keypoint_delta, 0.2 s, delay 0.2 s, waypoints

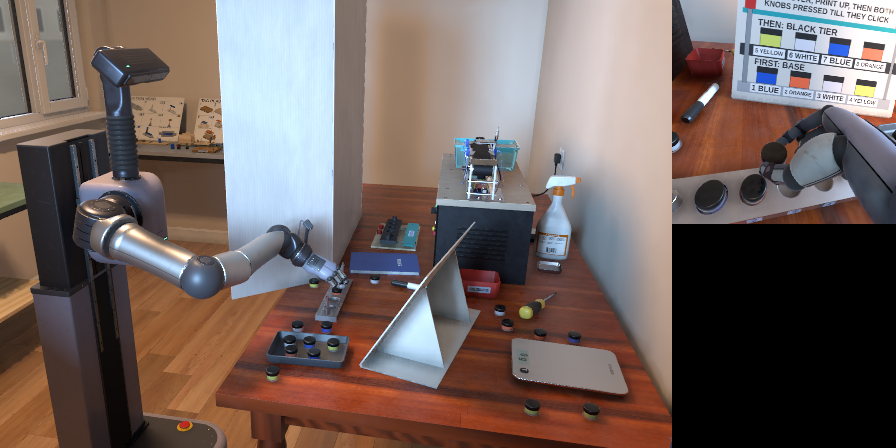R 18 613 1371, 47 75 47, 70 0 -71, 13, tips 13 21 104, 12 56 105, 6 36 54, -9 35 49. Base. Camera 676, 0 32 95, 100 -1 0

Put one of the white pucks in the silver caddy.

R478523487515501483495501499t501514496i502486496m500501499r500500500 B500500500
